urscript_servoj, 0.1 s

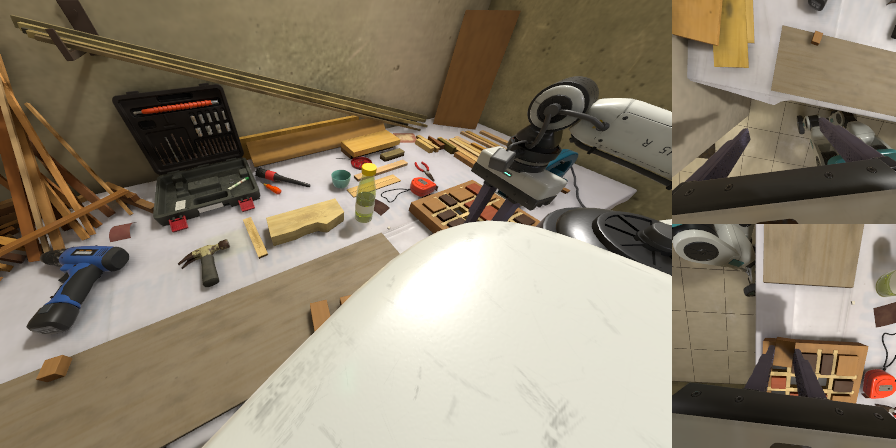R joints 91 138 -82 129 -84 97 -72, 128 -522 95, 1 1 -100, 90 -43 0, 34. L joints 116 74 -84 120 113 -112 51, 330 330 225, 0 0 -100, 0 -100 0, 128. Torso joints 359. Base. Camera 125 -59 460, 48 -51 -71, -73 -68 0
servoj([1.5883, 2.4006, -1.4229, 2.2578, -1.4633, 1.6956, -1.2602]) # right
rq_move(188) # right
servoj([2.0268, 1.2905, -1.4668, 2.0976, 1.9743, -1.9589, 0.8930]) # left
rq_move(0) # left
set_torso([0.359])
set_base([0.000, 0.000, 0.0000])

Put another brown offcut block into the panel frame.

servoj([1.6044, 2.4396, -1.4695, 2.1777, -1.5141, 1.6873, -1.4719]) # right
rq_move(254) # right
servoj([2.0237, 1.2925, -1.4687, 2.1013, 1.9704, -1.9549, 0.8927]) # left
set_torso([0.361])
set_base([0.000, 0.000, 0.0001])
